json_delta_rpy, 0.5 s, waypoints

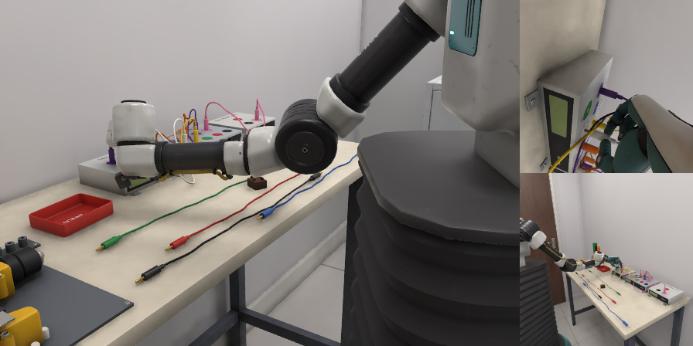R 553 -524 80, -31 -85 -43, 94 -34 0, 0, tips 17 35 106, 19 55 108, 7 45 63, -10 43 56, -22 42 51. Base. Camera 250 531 390, 5 -94 -33, -100 -5 -1

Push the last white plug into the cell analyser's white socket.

{"arm": {"position": {"x": -1.0, "y": 0.6, "z": -6.3}, "rotation": {"roll": 0.4, "pitch": 0.7, "yaw": 0.0}, "thumb": {"thumb_x": 3.4, "thumb_y": 18.7, "thumb_z": -10.9}, "index": {"index_x": 4.5, "index_y": -18.4, "index_z": -13.4}, "middle": {"middle_x": 0.0, "middle_y": 0.0, "middle_z": -1.2}, "ring": {"ring_x": -0.5, "ring_y": 0.5, "ring_z": -1.1}, "little": {"little_x": 0.1, "little_y": -0.1, "little_z": 0.1}}}
